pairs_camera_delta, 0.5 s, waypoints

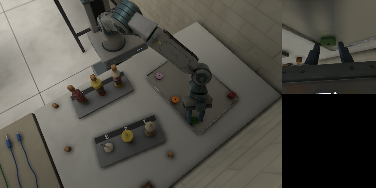R 246 117 694, 8 87 49, 99 -11 4, 43. Base. Camera 712, -1 -40 -92

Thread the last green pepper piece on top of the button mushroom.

position x=+9 y=+0 z=+1 grip=-5 | base forward=+0 left=+0 turn_left=+0.0
